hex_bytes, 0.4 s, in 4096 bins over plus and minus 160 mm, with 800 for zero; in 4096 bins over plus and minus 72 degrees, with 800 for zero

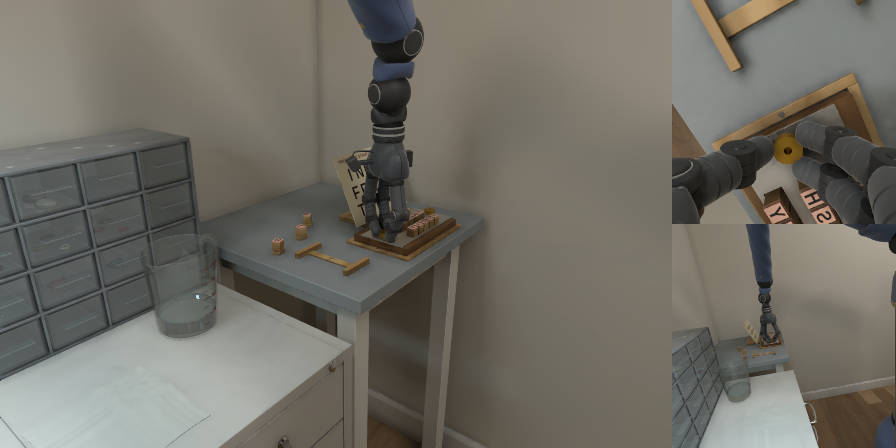R 98 362 911, 1 100 1, -35 0 94, 15, tips 0 -19 177, 15 18 178, -15 18 178. Base. Camera 409, 0 36 93, 100 1 0

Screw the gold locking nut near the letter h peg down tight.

81180B805802801B83FFF80085E7DB8007C77E78007BE7E9800800800
